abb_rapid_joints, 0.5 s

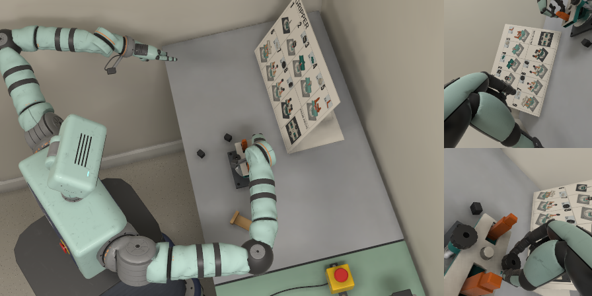R joints 75 52 -63 94 96 -62 22, 558 -94 90, 0 0 -100, 62 78 0, 9, tips 10 24 104, 16 54 105, 5 36 57. L joints 35 104 -23 127 92 -36 9, 478 301 223, 45 8 -89, -63 73 -26, 61, tips 13 11 103, 13 -89 104, 5 -37 63. Torso joints 245. Base. Camera 74 -784 1838, 21 40 -89, 81 -59 -7
T_ROB_R: MoveAbsJ [74.7,52.2,-63.2,94.0,95.8,-62.5,22.1], vmax, fine, tool0;
T_ROB_R: g_MoveTo 8.8;
T_ROB_R: Set_thumb [10.3,23.9,104.2];
T_ROB_R: Set_index [16.4,54.3,105.3];
T_ROB_R: Set_middle [5.4,36.5,57.4];
T_ROB_L: MoveAbsJ [35.0,104.3,-22.8,126.6,91.5,-36.0,8.5], vmax, fine, tool0;
T_ROB_L: g_MoveTo 60.7;
T_ROB_L: Set_thumb [12.8,10.6,103.2];
T_ROB_L: Set_index [13.0,-88.8,103.9];
T_ROB_L: Set_middle [4.7,-36.7,63.0];
Set_torso [245.1];
Set_base [0.0,0.0,0.0];

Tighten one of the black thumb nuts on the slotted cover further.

T_ROB_R: MoveAbsJ [77.0,52.2,-67.2,100.6,79.1,-67.9,58.9], vmax, fine, tool0;
T_ROB_R: g_MoveTo 0.0;
T_ROB_R: Set_thumb [19.5,62.0,84.0];
T_ROB_R: Set_index [19.3,20.0,85.0];
T_ROB_R: Set_middle [5.5,36.5,53.8];
T_ROB_L: MoveAbsJ [35.1,104.2,-22.8,126.5,91.5,-36.1,8.5], vmax, fine, tool0;
T_ROB_L: g_MoveTo 60.6;
T_ROB_L: Set_thumb [12.7,10.2,103.3];
T_ROB_L: Set_index [12.9,-89.0,104.2];
T_ROB_L: Set_middle [4.7,-36.7,62.9];
Set_base [0.1,0.0,0.0];
